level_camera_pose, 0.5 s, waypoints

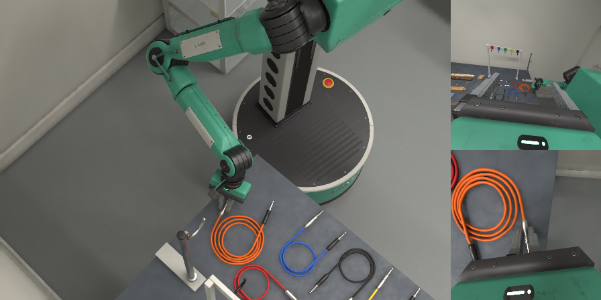R -16 1794 619, -16 94 -31, -89 0 45, 12. L 615 1205 852, -79 13 -60, -61 -3 79, 110. Camera 1809, -1 91 41, 100 1 0
R496948405484594469411500545012 L654801463421513440439497579110

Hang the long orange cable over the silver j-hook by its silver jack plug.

R496944404484594468410500544000
